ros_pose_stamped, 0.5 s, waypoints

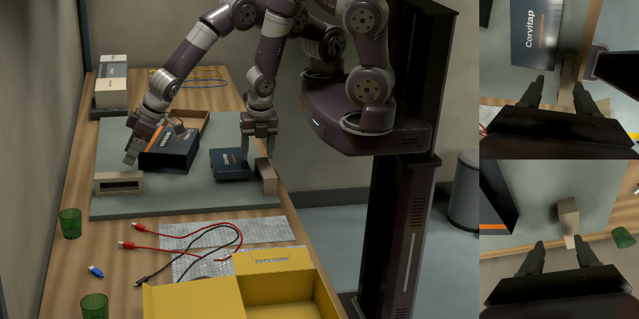R 639 -14 119, 45 -6 -89, 7 100 -3, 58. L 296 21 116, -1 -16 -99, -100 3 1, 58. Base. Camera 607 1497 824, -16 -89 -43, -99 17 1
right_pose: {position: {x: 0.6389, y: -0.0145, z: 0.1193}, orientation: {x: 0.032, y: 0.972, z: -0.025, w: 0.232}}
right_gripper: {position: 0.0579}
left_pose: {position: {x: 0.2959, y: 0.0208, z: 0.1161}, orientation: {x: 0.695, y: -0.714, z: 0.054, w: 0.062}}
left_gripper: {position: 0.0577}
base: {forward: 0.0000, left: 0.0000, turn_left: 0.000}

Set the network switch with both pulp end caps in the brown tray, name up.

right_pose: {position: {x: 0.6657, y: 0.0118, z: 0.1033}, orientation: {x: 0.020, y: 0.972, z: -0.010, w: 0.234}}
left_pose: {position: {x: 0.2720, y: 0.0246, z: 0.1041}, orientation: {x: 0.705, y: -0.708, z: 0.038, w: 0.036}}
base: {forward: 0.0001, left: 0.0002, turn_left: 0.000}
